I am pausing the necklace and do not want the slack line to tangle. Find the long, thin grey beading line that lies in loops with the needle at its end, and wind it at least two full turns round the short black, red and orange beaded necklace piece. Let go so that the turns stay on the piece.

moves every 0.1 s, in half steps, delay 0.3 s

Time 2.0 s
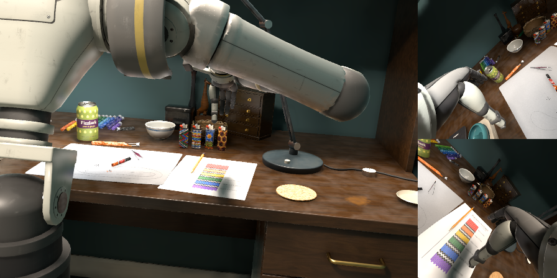C516 R508562527500600500511500599081t513490603i518589604m503590605r489590602l476588586e559531446 L404545547500600500489500401081t513510603i518411604m503411605r489410602l476412586e328523500

hold
Rm500499500
Ri498500500m500484499r500491501l500498501
Ri496500500m500463488r500464495l502480506
Ri496500500m501453468r502446473l505455497
Ri497500500m502465463r502457456l506449473
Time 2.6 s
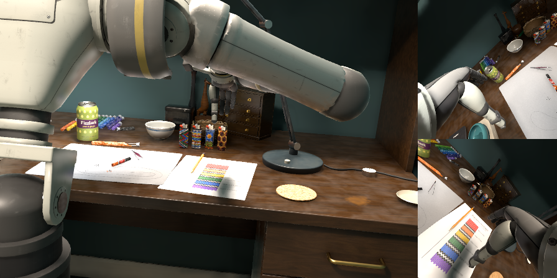C516 R508562527500600500511500599081t513490603i518589604m503589605r489590602l476588586e559531446 L404545547500600500489500401081t513510603i518411604m503411605r489410602l476412586e328523500

Rl503468461
Rm501496489l502490471
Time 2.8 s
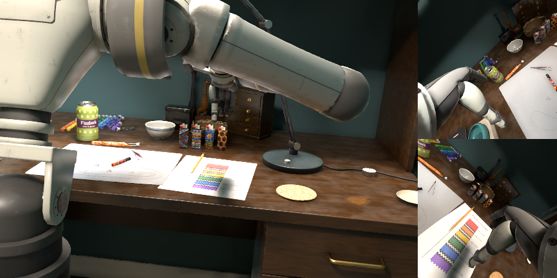C516 R508562527500600500511500599068t513490603i514589604m504552592r489553596l478565591e559531446 L404545547500600500489500401081t513510603i518411604m503411605r489410602l476412586e328523500

Rm500499494l500500486
Rr500500496l501500495
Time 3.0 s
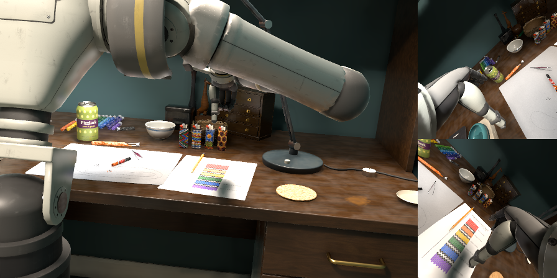C516 R508562527500600500511500599061t513490603i513589604m505538572r491534569l482535573e559531446 L404545547500600500489500401081t513510603i518411604m503411605r489410602l476412586e328523500

R484502503501490496500t500503501i500497501m500500497 L500504498501500492500t500497501i500503501m500504500r500504500l500503501
R461502507506476489500t500507501i500493501 L497510496501502482500t500493501i500507501m500507500r500507500l500505503
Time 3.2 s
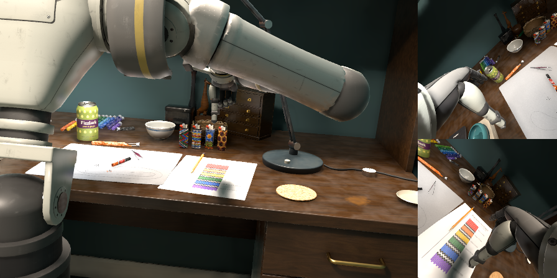C516 R508562527500600500511500599061t513489603i513589604m505537566r491533559l482533554e559531446 L404545547500600500489500401081t513510603i518411604m503411605r489410602l476412586e328523500

R443504509508468486500t500510501i500490501 L497514494501504473500t500490501i500510501m500510500r500510500l500507504
R435508510507466484500t500511500i500490500 L497516494503504471500t500489500i500510500m500511500r500510500l500506503
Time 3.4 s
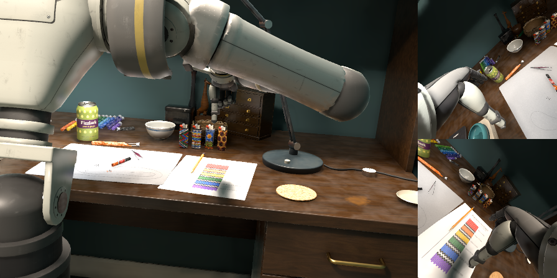C516 R507562527500600500511500599061t513489603i513589604m505536563r491533557l482533551e559531446 L404545547501600500489500401081t513510603i518411604m503411605r489410602l476412586e328523500

R433512510509466484500t500511500i500490500 L497518494501504471500t500489500i500510500m500511500r500511500l501506503
R429514511509466484500t500511500i500490500 L497518494501504471500t500489500i500510500m500511500r500511500l501507502
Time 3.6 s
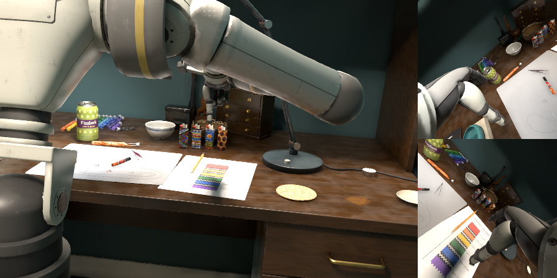C516 R502562528505600503500497600053t513494604i513583605m505537563r491533556l482533550e557533448 L404547547509600500488501401077t513505605i518417606m503416605r489415602l476416588e325524498

R425516512507464484500t500511500i500490500 L497518493501504471500t500489500i500511500m500511500r500511500l500509502
R425520512507464484500t500511500i500489500 L499518492503504471500t500489500i500511500m500511500r500511500l500510501
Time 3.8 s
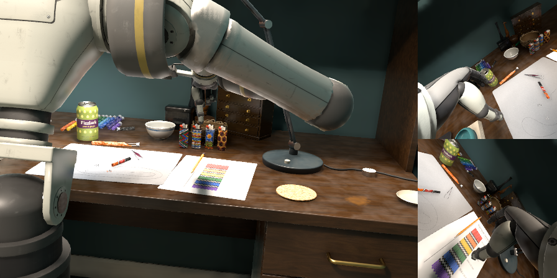C516 R494563529511599508484494598040t513503604i513575605m505537563r491533556l482533550e553539454 L404549546522598500486504401060t513497605i518425605m503424605r490424602l476421590e320525490

R425522514507466484500t500510500i500495500 L499518492502504469500t500494500i500502500m500501500r500505500l499507499
R423526512510466486500i500495500 L499518492500502469500t501481496i500509498m500505499r500505500l500506498
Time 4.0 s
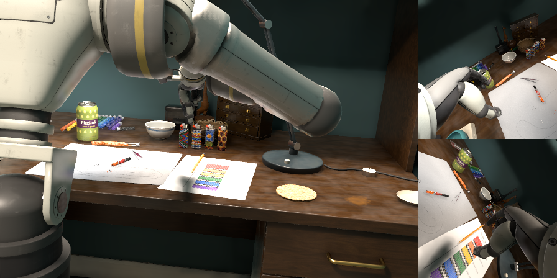C516 R488565530515598512474492596033t513508605i513570605m505537563r491533556l482533550e551541456 L404550545530595501486505401050t513492605i518430606m503429605r490429602l477426592e318525488

R423528512510466486500t500502500i500496500 L497518494501502471500t500501500i500503500m500503500r500502500l500494499
R425532512507466484500t500499500i500499500e460520538 L499518494501504471500t500501500r500502500l500496500
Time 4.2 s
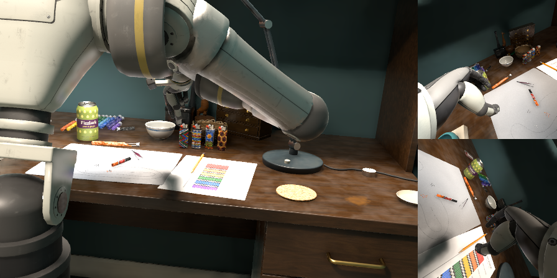C516 R480567532519597516461492592023t513514605i513564605m505537563r491533556l482533550e547545461 L404552544540592501485508401037t513486605i518436606m503436605r490436602l477433593e315525483

R425534514507464484500t501510498i501490498m500500499r500501498l500500499 L497516493503504471500t500492498i500505499m500503499l500501500
R427536512509464484500t500501500i500499500m500501500r500501499 L497516493503504471500t500501500i500499500m500501500l500507500
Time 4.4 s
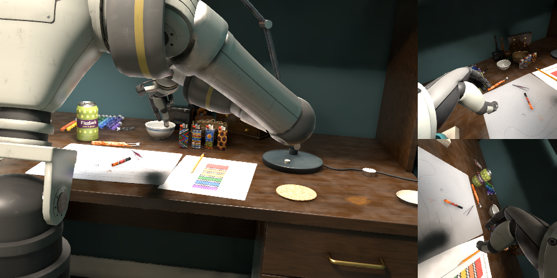C516 R472570533521595522449491586018t513519605i513562605m505537563r491533556l482533550e542549465 L404554544550587500485509402026t513477603i518439605m503437605r490438602l477436592e313524478

R429536511510466486500t500506499i500494499m500500499 L500516492501504471500i500499500l500505500
R433538510508466486500t499496501i499503501m500500501 L501518494501504471500i500497501m500499501
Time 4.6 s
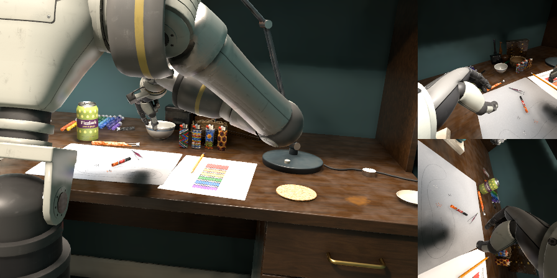C516 R462574536524592529435493576016t513520604i513559605m505537562r491533556l482533550e535552472 L404556543561579500484512402027t513479604i518441605m503439605r490439602l477432592e310523473

R437538510507466484500l500500501 L499516494501504471500
R443536509507464484500 L499514492501504471500
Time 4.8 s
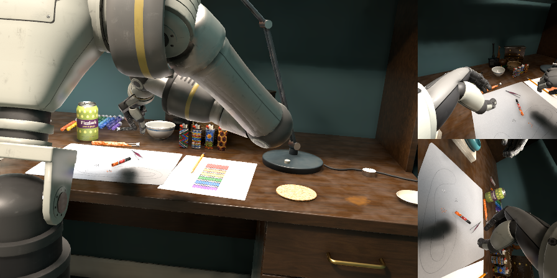C516 R454578537525590536426494567012t513522604i513557605m505537562r491534555l482533550e531554475 L405557542569572500484515402026t513479604i518440605m503440605r490439602l477437592e309523471

R458526506506474489500 L499510494500502478500
R482512501503488495500 L500506498500500490500
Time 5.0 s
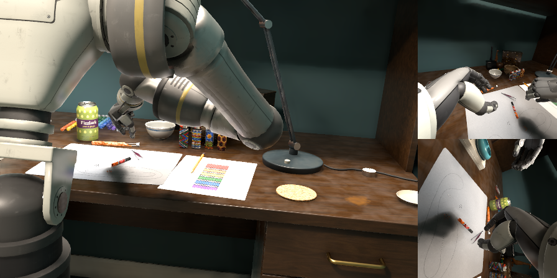C516 R447582538526587541418497557014t513521604i513558605m505537562r491534555l482533550e527556477 L405559541576565499484517403029t513481604i518440605m503439605r490439602l477437592e308523469

hold
hold
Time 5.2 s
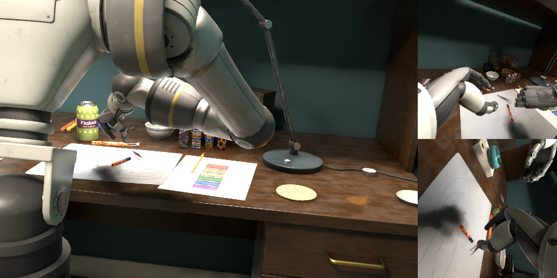C516 R443584539525585546413500549015t512520605i513559605m505537563r491534555l482533550e525556479 L405560540581559498485518403030t513482604i518440606m503439605r490439602l477437592e308523469

R500504502 L502500500500500498500
R497522505 L502504498500502490500
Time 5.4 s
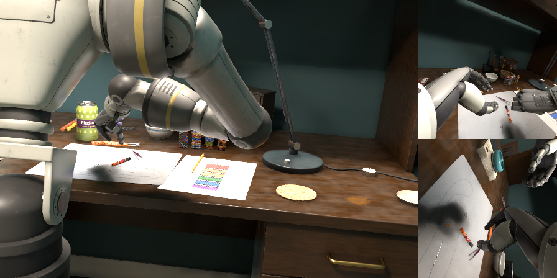C516 R441585539525585547411501546015t512520605i513559605m505537563r491534555l482533550e524556480 L405560540582557498485518403030t513482604i518440606m503439605r490439602l477437592e308523468

R493540507 L501510496500502480500
R491552508e491512494 L497510496502502475500
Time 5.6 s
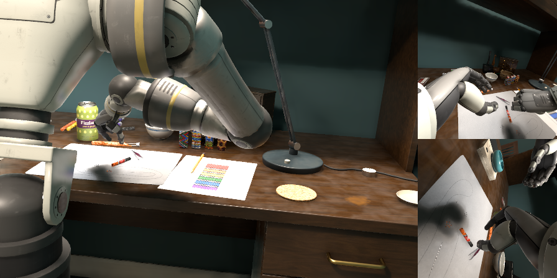C516 R441585539525585547411500546016t512520605i513559605m505537563r491534555l482533550e524556480 L405560540582557498485518403030t513482604i518440606m503439605r490439602l477437592e308523468

R491556508500498500500e491514494 L497510494503504473500
R495552507e490514492 L499510494503504471500
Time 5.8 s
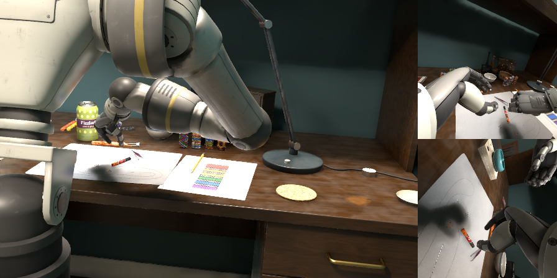C516 R441590540525585547411500546016t512520605i513559605m505537563r491534555l482533550e523558479 L405561540586550498486520403030t513482604i518440606m503439605r490439602l477437592e308521470

R497544505 L502514491501504471500
R498530502 L501510494501504471500
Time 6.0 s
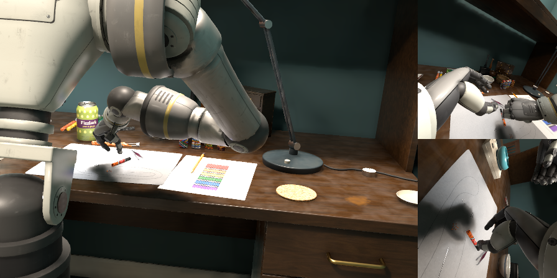C516 R440595541525585547411500546016t512520605i513559605m505537563r491534555l482533550e522559478 L405561540591542497487523403030t513482604i518440606m503439605r490439602l477437592e308518472

R500522500 L501510494501504471500
R500514500 L499506496500504480500
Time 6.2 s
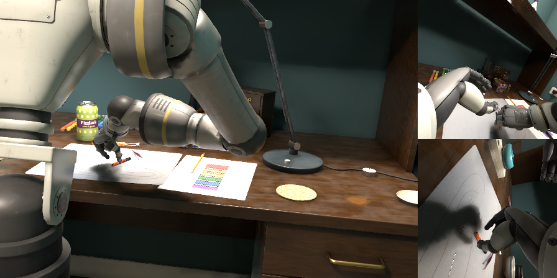C516 R440600542525585547411500546016t512520605i513559605m505537563r491534555l482533550e521560477 L405562539595531496488524404030t513482604i518440606m503439605r490439602l477437592e309520473

Ri500501500 L500504498
hold
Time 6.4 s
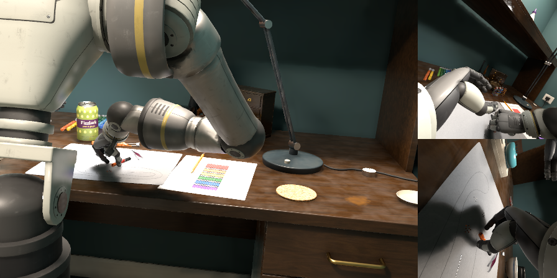C516 R440602542524585547411500546016t512520605i513559605m505537563r491534555l482533550e520561477 L405562538597524495489525404030t513482604i518440606m503439605r490439602l477437592e309521474

hold
Rt501501500
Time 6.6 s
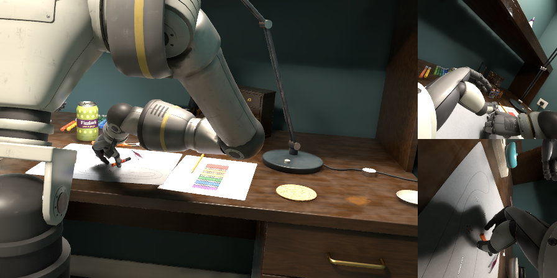C516 R439603542524585548411500546016t512519605i512558605m505537563r491534555l482533550e520561477 L406563537598517494489526404030t513482604i518440606m503439605r490439602l477437592e310523475

Rt502501500
Ri501502501
L501500504
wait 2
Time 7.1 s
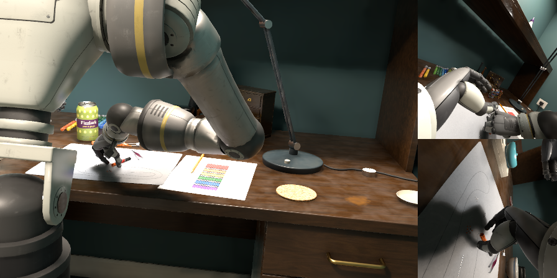C516 R439603541524585548411500546016t512519605i512558605m505537563r491534555l482533550e520561477 L406563537598518494489526404030t513482604i518440606m503439605r490439602l477437592e311523475

Rt502502499i500503500
hold
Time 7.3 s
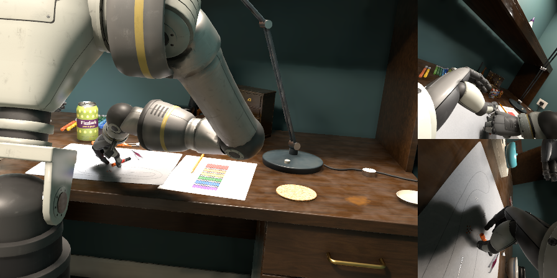C516 R439603542524585548411500546016t512519605i513558605m505537563r491534555l482533550e520561477 L406563538598518494489526404030t513482604i518440606m503439605r490439602l477437592e311523475

Rt501504499i500498500
R500502500t501505500i500497500
R502500500
R502500500i501495500
Rt500504500 L500498500
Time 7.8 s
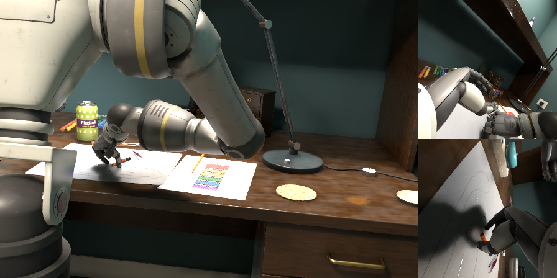C516 R439603542524585548411500545015t512520604i512558605m505537563r491534555l482533550e520561477 L406563538598518494489526404030t513482604i518440606m503439605r490439602l477437592e311524475

Rt500504500i500495500
Rt500504500i500494500
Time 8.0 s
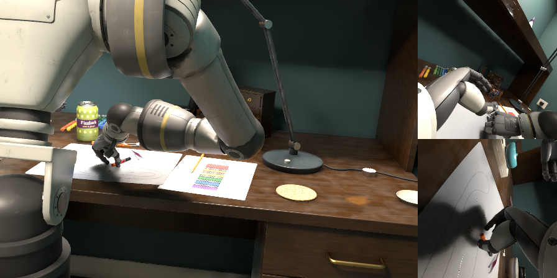C516 R439602542524585547411500545013t512522604i512557605m505537563r491534555l482533550e520561477 L406563538598518494489526404030t513482604i518440606m503439605r490439602l477437592e311524475

Rt500504500i500494500
Rt500504500i501493499
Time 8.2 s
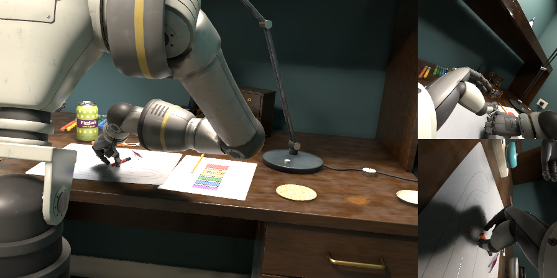C516 R439602541524585547411500545010t513523604i513556606m505537563r491534555l482533550e520561477 L406563538598518494489526404030t513482604i518440606m503439605r490439602l477437592e311523475

Rt500504500i501492499
Rt500504500i501492499
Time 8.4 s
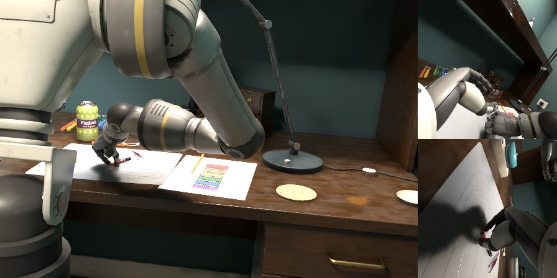C516 R439602541524585547411500545007t512526604i513554606m505537563r491534555l482533550e520561477 L406563538598518494489526404030t513482604i518440606m503439605r490439602l477437592e311523475

Rt500504500
Rt500504499i501493498m500500499l500500499
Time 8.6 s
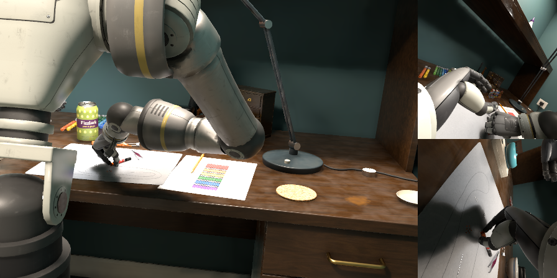C516 R439602541524585547411500545003t513528604i513551606m505537563r491534555l482533550e520561477 L406563538598518494489526404030t513482604i518440606m503439605r490439602l477437592e311523475

Rt501509497i502488496m500500498r500500498l500500498
Rt501512496i502485495m500500497l501500498
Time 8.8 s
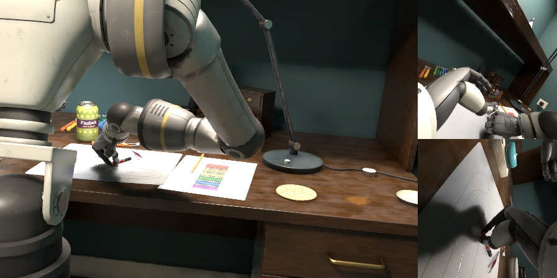C516 R439602541524585547411500545001t513530605i513550606m505537563r491534555l482533550e520561477 L406563538598518494489526404030t513482604i518440606m503439605r490439602l477437592e311523475

Rm500500497r500500498l501501498
Rm500500497r500500498l501501498
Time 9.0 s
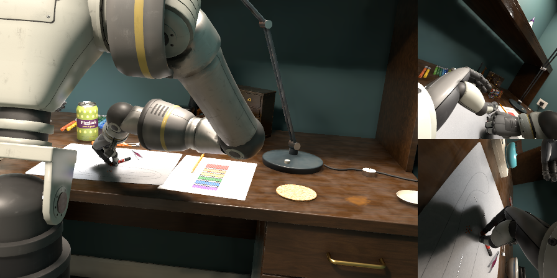C516 R439602541524585547411500545000t512530605i513549606m505537563r491534555l482533550e520561477 L406563538598518494489526404030t513482604i518440606m503439605r490439602l477437592e311523475

Rm500500497r500500498
Rt502512496r500500498l500500498
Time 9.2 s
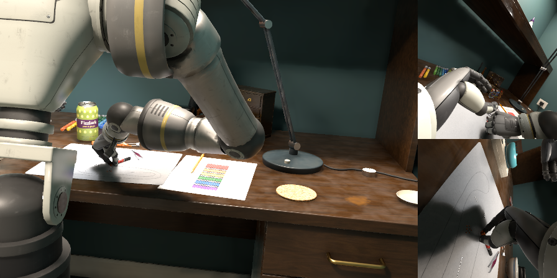C516 R439602541524585547411500546000t512531604i513548606m505537560r491534554l482533549e520561477 L406563538598518494489526404030t513482604i518440606m503439605r490439602l477437592e311523475

R500500500m500500497r500500498l500500498
R500492500
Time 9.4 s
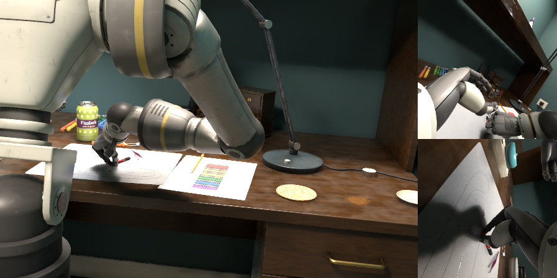C516 R439602541524585547411500546000t512531605i513548606m505537559r492534553l482534547e520561477 L406563538598518494489526404030t513482604i518440606m503439605r490439602l477437592e311523475

R500480502500498500500m500500498r500500498l500500498
R501462504502494502500m500500498r500500498 L502500500
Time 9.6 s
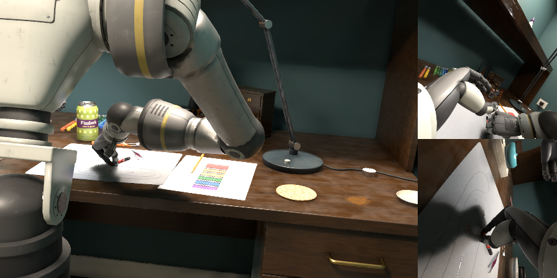C516 R439602541524585547411500546000t512531605i513548606m505537557r492534551l482534546e520561477 L406563538598518494489526404030t513482604i518440606m503439605r490439602l477437592e311523475

R499446504503488504500 L506502499
R498430509505478505500 L511504496
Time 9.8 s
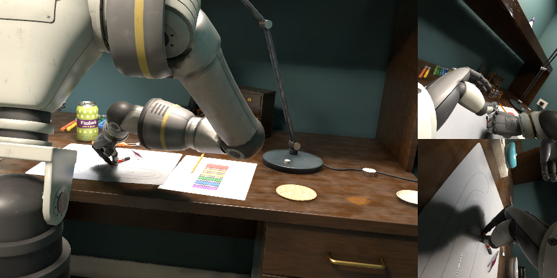C516 R439601541524585547411500545000t512530605i513547606m505537555r492534550l482534545e520561477 L406563538598518494489526404030t513482604i518440606m503439605r490439602l477437592e311523475

R497418515507470505500m500501498r500501499l500501499 L513506495
R493416520507468505500 L520506496
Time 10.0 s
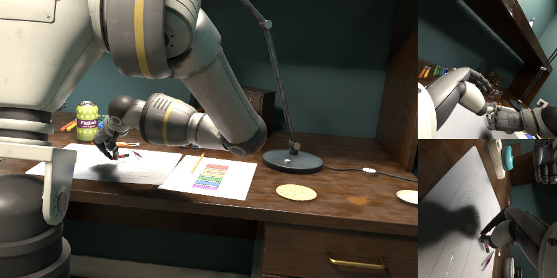C516 R439595542521584549409499541000t512530605i513547606m505537554r492534549l482534544e522558479 L406563538598518494489526404030t513482604i518440606m503439605r490439602l477437592e311524475

R492418522507470505500e527436536 L524508496
R491422526507470507500 L531510492
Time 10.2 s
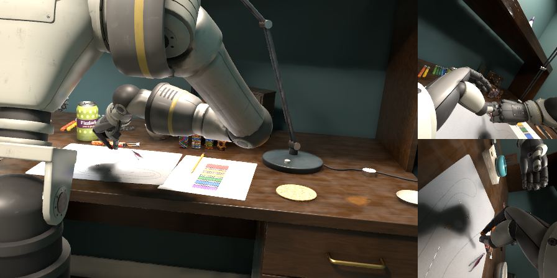C516 R439586544514583553405496531000t512530605i513547606m505537554r492534549l482534544e526553481 L408563537598518494489526404030t513482604i518440606m503439605r490439602l477437592e311525475

R492426532507468505500r500501499 L537510491
R489430537507468505500 L547514489
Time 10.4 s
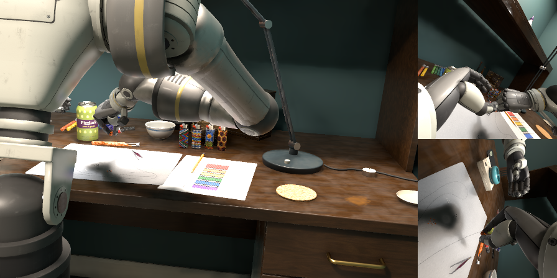C516 R437577546506582557402494520000t512530605i513547606m505538552r492535548l482535543e528546485 L410564537598518494489526404030t513482604i518440606m503439605r490439602l477437592e312526476

R487432539507468505500 L553516488
R485438541507468507500 L562520484
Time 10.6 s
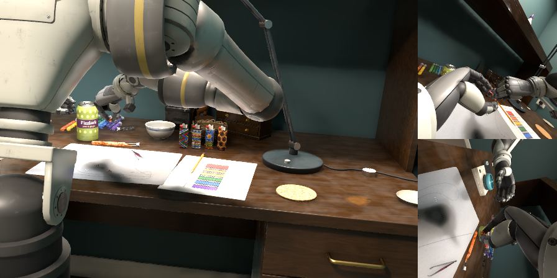C516 R436571548500581559401492511000t512530605i513547606m505538552r492535548l482535543e530543487 L413565536598518494489526404030t513482604i518440606m503439605r490439602l477437592e313527476

R481440538507470507500 L566518486
R467446520507470507500 L565512488
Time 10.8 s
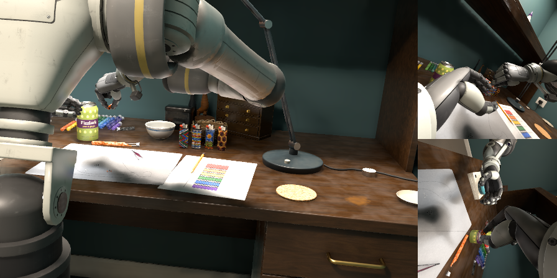C516 R435563552492579561400490499000t512530605i513547606m505538552r492536547l482535543e530536491 L418567535598518494489526404030t513482604i518440606m503439605r490439602l477437592e314531478

R462454491507472505500 L556506494
R479474455505484503500 L545502500
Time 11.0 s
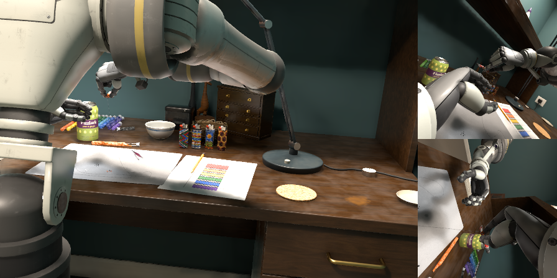C516 R432555558481576562402488485000t512530605i513547606m505538552r492536547l482535543e529527496 L427569533598518494489526404030t513482604i518440606m503439605r490439602l477437592e319539479

R501494427 L532500508
R509510409 L518500519
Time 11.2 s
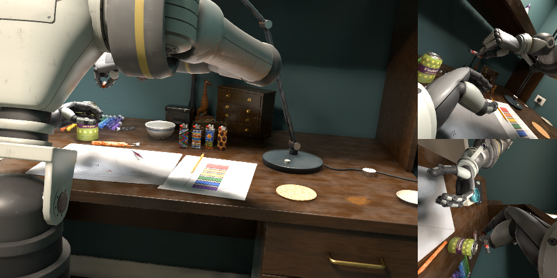C516 R429551558474575561404487476000t512530605i513547606m505538552r492536547l482535543e528526497 L432570532598518494489526404030t513482604i518440606m503439605r490439602l477437592e321542479

R512518402 L507500529
R517522397 L502496534
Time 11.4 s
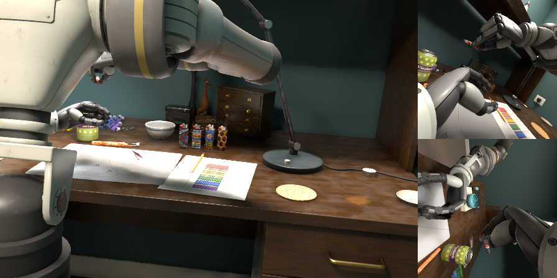C516 R427549552471574561405486472000t512530605i513547606m505538552r492536547l482535543e528525497 L436570533598518494489526404030t513482604i518440606m503439605r490439602l477437592e324546480

R524524398 L503492536
R524526402e539516448 L504484532
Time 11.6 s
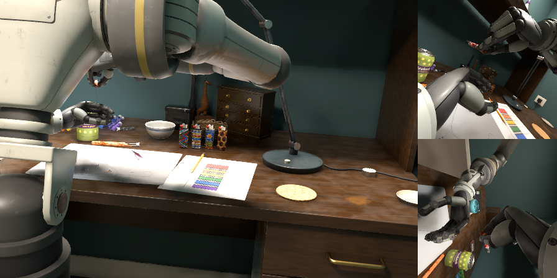C516 R428550542471574561405486472000t512530605i513547606m505538552r492536547l482535543e533526494 L438570535598518494489526404030t513482604i518440606m503439605r490439602l477437592e326548481

R520536413e533520449 L503474528
R513552430e521532451 L502460522
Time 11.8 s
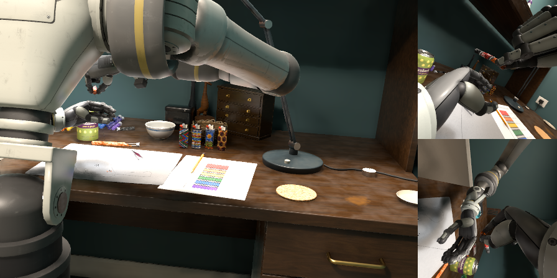C516 R431553528471573561405486472000t512530605i513547606m505538552r492536547l482535543e539530485 L438569540598518494489526404030t513482604i518440606m503439605r490439602l477437592e328547485

R509566451e510540455 L501448518500498500500
R502574477e500538467 L500438510e495500493
